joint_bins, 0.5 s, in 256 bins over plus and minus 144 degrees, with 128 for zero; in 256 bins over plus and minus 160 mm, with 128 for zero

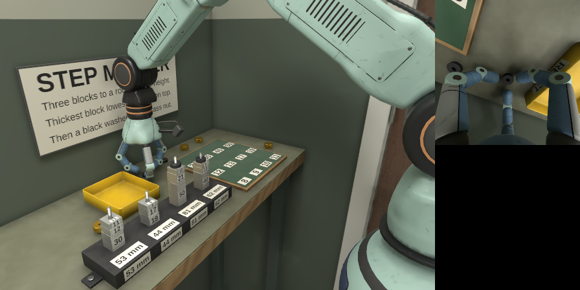R joints -3 39 85 0 48 -87, 555 35 -1, 0 1 -100, 0 100 1, 32, tips 0 -24 133, 21 12 132, -20 12 133. Torso joints 271. Base. Camera 12 482 354, 54 -75 -38, -82 -58 -1

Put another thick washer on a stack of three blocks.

128 129 128 128 128 128 31 128 134 128 122 125 128 134 125 128 128 128 128 128
